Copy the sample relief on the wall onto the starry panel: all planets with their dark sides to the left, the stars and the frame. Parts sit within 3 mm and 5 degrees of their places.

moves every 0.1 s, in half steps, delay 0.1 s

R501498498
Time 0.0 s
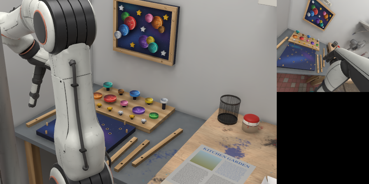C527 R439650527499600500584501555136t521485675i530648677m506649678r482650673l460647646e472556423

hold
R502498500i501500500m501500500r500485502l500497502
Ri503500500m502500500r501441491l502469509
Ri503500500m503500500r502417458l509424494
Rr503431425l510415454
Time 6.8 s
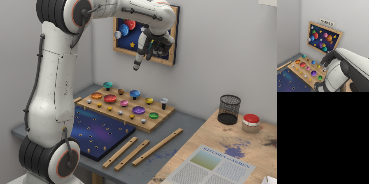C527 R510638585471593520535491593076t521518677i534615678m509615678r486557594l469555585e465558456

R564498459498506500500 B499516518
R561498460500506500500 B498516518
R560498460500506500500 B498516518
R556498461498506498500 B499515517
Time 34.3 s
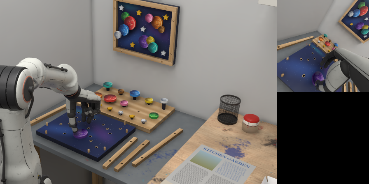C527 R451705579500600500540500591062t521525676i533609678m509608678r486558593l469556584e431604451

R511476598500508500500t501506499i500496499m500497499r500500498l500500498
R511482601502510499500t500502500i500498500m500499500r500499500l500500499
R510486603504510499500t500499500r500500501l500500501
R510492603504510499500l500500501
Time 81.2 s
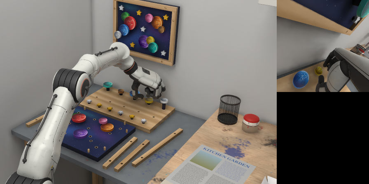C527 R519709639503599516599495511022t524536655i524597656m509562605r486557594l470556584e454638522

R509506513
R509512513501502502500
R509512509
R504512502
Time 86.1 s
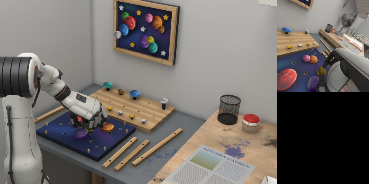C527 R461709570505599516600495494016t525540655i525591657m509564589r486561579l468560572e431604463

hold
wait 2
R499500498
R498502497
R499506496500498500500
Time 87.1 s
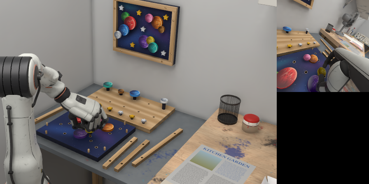C527 R461710570505599516600495495016t524540655i524591657m509564589r486561579l468560572e431604464

hold
R500502497
R500504497
R502506499
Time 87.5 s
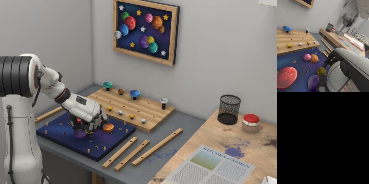C527 R461711570505599515600495495016t524540655i524591657m509564589r486561579l468560572e431604464

R502506499
R502506499
R499506498
R499506498
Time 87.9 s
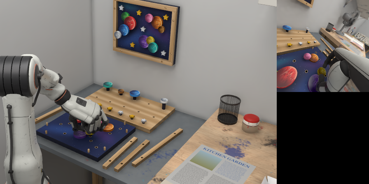C527 R461713570505599515600495495016t524540655i524591657m509564589r486561579l468560572e431604465

R502506499
hold
hold
hold
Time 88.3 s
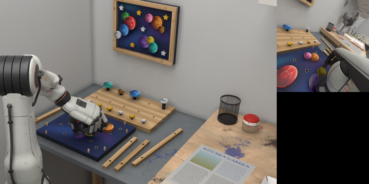C527 R461714570505599515600495495016t524540655i524591657m509564589r486561579l468560572e431605466

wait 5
Rt500503499i500497499
Rt500501500i500499500
Rt500499500i500501500
Rt500498500i500502500
Rt500497500i500503500
Rt499496500i499505500m500499504r500499502l500499502
Rt499498500m500498509r500500505l501496504
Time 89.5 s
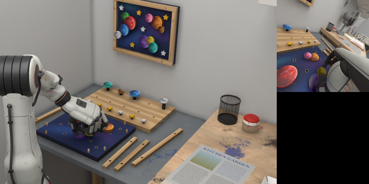C527 R461714570505599516600495495019t524538655i524593657m509564589r486561579l468560572e431605465

Rm500497511r500498505l501497508
Rm500499510r500497509l501499504
Rm500500507l501500502
R499496498r500501505l501500502
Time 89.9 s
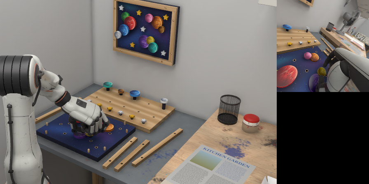C527 R461714570505599516600495495022t523536655i524597657m509561602r486558588l469557579e431605466

R499490498r500500503
R502484506m500500501r500500503l500500502
R509478526501498502500l500500502
R516478550501494502500t501504500i501496500r500499501l501499504
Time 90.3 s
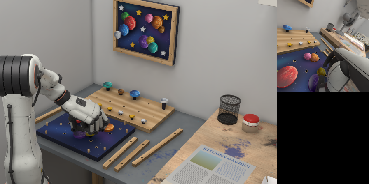C527 R461712571505599516600495495022t523536655i524597657m509561605r486558592l469556581e431604465

R524478574503492500500t501503500i501497499l501499503
R528484591504490499500t500501500i500499500
R530490597504488499500i500498499
R529494599504488499500t500503499i500495499m500500498r500501498l500500498
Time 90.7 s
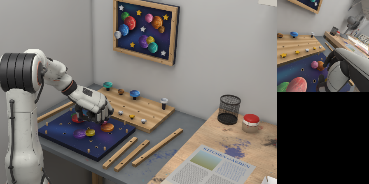C527 R465708586504598517600496501018t524539655i524594656m509561605r486557594l470555584e431606474

R529496599507490500500t500502500i500499500m500501500r500501500l500500501
R531498601507490500500r500500501
R532500600507488500500
R531500601507488500500
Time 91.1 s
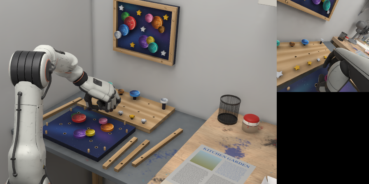C527 R471707608502598519600496509016t524540654i524593656m509562605r486557593l469555585e433611490

R531498598507488500500
R529498599507488500500
R531498598507490500500
R530498597508490501500
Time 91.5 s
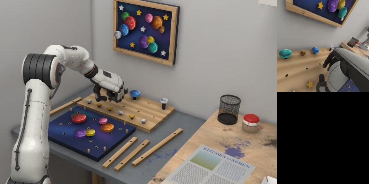C527 R478707630500598521598496517016t524540655i524593656m509562605r486557594l469555585e437620506

R529498595508488501500
R526500587507488500500
R521504574507490500500
R517504554507492500500
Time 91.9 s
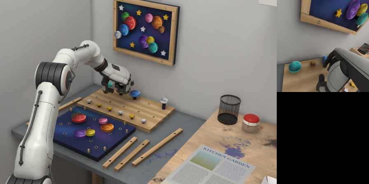C527 R484708653497597524596497526016t524540655i524593656m509562605r486557594l469555585e442636523

R513506535507494500500
R507504517507494500500
R502502506
hold
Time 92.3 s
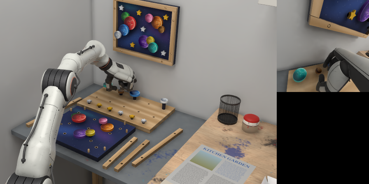C527 R486709660495596527595496531016t524540655i524593656m509562605r486557594l469555585e443640526

hold
hold
R503500505
R507504513
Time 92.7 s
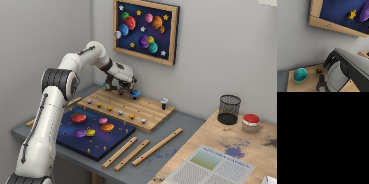C527 R486710660495596527595496531016t524540655i524593656m509562605r486557594l469555585e443640526

R507512513
R504514509
R502512503
R502510499
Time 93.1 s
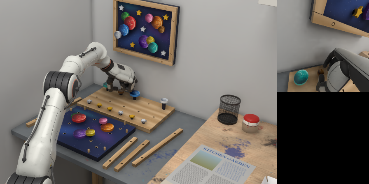C527 R487712663495596527595496531016t524540655i524593656m509562605r486557594l469555585e444644529

R500506497
R500504497
hold
hold
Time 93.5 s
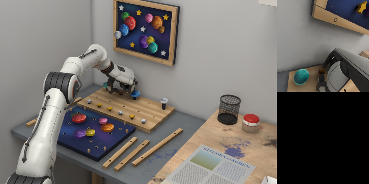C527 R487714663495596527595496531016t524540655i524593656m509562605r486557594l469555585e444644529

hold
Rt500504500i500495500
hold
Rt500504500i500495500
Ri500495500
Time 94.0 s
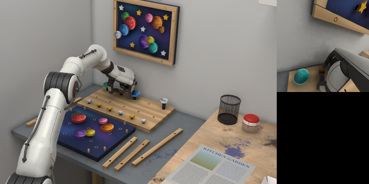C527 R487714663496596527595496531011t524543655i525589657m509562605r486557594l469555585e444644529

Rt500499499i500498499l501500499
Rt501501498i501497498m500500498r500500497l501501497
Rm500500496r500500496l501501496
Rt501504499i501496499m500500495r500500496
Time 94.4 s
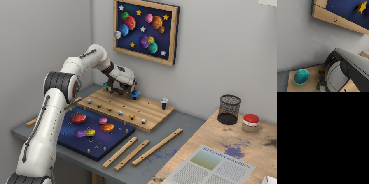C527 R487714663496596527595496531010t524543654i525587656m509562604r486557592l470556583e444644529

Ri500497500r500501497l500500497
Rm500500497r500501497
R499496498t500505499i500496499r500501497l500501498
R499492498i501495498m500500497r499501497l500501498
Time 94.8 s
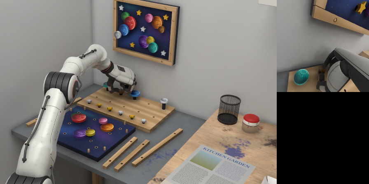C527 R487714663496596527595496531009t525544654i525587656m509562598r486558588l470556579e444644529

R500486497t500506498i501494498m500500497r499501497l500501498
R500478497t501507498i501493498m500500497l500500498
R500474497t501508497i501493497m500500497r500501497l501500498
R500476497t501509497i502492496l501501498
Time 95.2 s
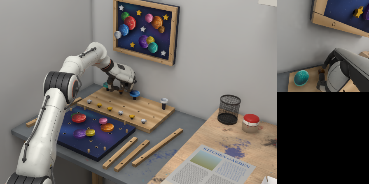C527 R487711663496596528595496531009t524544655i525586657m509562595r486559585l469557577e444644529

R501474487500502500500i502491496m500501498r500501497l501501498
R498470467500504500500t501510496i502490496m500501498r500501498l500501498
R494464440500508500500i501491496m500501497r500501498
R492460417500512500500t501507497i501494497m500501497r500502498l500501498
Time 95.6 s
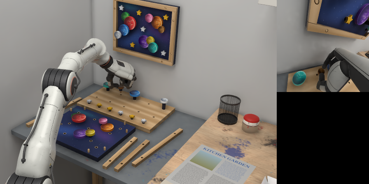C527 R487705659496596528596496529010t524544655i525586657m509563592r486560582l469559574e443640526

R491460401500518500500t501506498
R490466394498522501500t501507497i501493497r499501498
R489476392497524500500t501508497m500500499
R491486391496528501500t501509496i501492496
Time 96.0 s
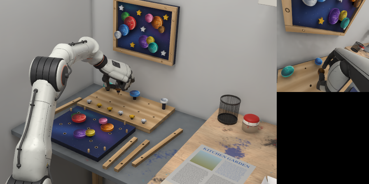C527 R485698638500595530599496515010t524544655i525586657m509564590r486561580l469560573e440623510

R490492389496530501500t501510496i502491496
R490496389496530501500t501511496i502490495
R489498388496532501500
R490500389496532501500
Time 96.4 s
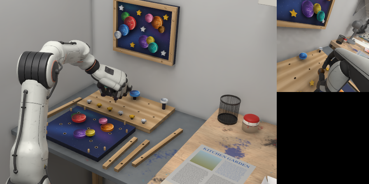C527 R483697615506596529600496493010t524544655i525586657m509564589r485561580l469560572e436613495

R489500392496532501500
R489502392496532501500
R490510397496532501500
R490520407497532500500
